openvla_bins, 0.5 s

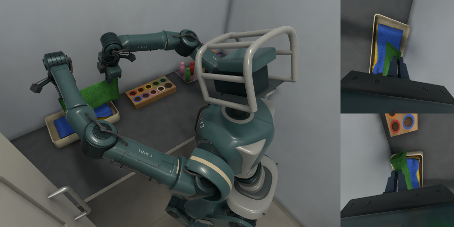R -263 -146 911, -28 45 85, 52 82 -26, 6. L -418 -66 842, -29 45 84, -52 -81 26, 5. Base. Camera 781, -2 -67 -75

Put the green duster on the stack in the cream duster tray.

88 135 121 139 112 138 16 87 135 120 141 111 139 0 128 128 128
